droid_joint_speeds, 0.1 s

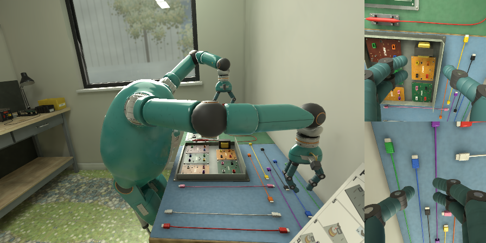R joints 94 67 -76 70 -83 83 25, 591 -351 94, 0 2 -100, -100 3 0, 25, tips 0 -24 146, 12 18 147, -12 18 147. L joints 144 79 -111 121 -60 74 60, 397 191 236, -1 -7 -100, 100 -1 -1, 50, tips 0 34 146, 12 -33 147, -12 -33 147. Torso joints 438. Base. Camera 305 -937 501, -13 95 -28, 99 11 -8

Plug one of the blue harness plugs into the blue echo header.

[-0.12, -0.18, -0.02, -0.39, -0.03, -0.12, -0.25, 0.85, 0.000, 0.012, 0.003, 0.000, 0.000, 0.000, 0.000, 0.000, 0.000, 0.00, 0.00, 0.00, 0.00, 0.00, 0.00, 0.00, 0.60, 0.000, 0.000, 0.000, 0.000, 0.000, 0.000, 0.000, 0.000, 0.000, 0.000, 0.000, 0.000, 0.00]
